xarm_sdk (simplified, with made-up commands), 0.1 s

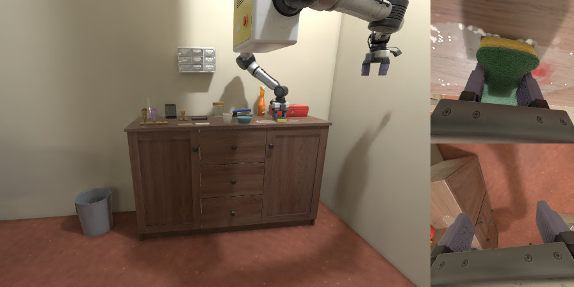R 627 54 1097, 0 0 -100, 0 -100 0, 94. L 302 400 821, 0 0 -100, 100 -4 0, 46. Base. Camera -368 -985 1067, 16 95 -27, 99 -17 0
right.set_servo_cartesian([626.9, 54.4, 1096.8, -180.0, 0.0, 0.0])
right.set_gripper_position(850)
left.set_servo_cartesian([301.6, 399.6, 820.7, 179.7, 0.2, 87.6])
left.set_gripper_position(416)
base.move(0.0, 0.0, 0.0)

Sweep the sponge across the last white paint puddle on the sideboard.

right.set_servo_cartesian([626.7, 54.1, 1096.9, -180.0, 0.0, 0.0])
left.set_servo_cartesian([309.2, 410.4, 816.7, 179.8, 0.1, 87.6])
left.set_gripper_position(393)
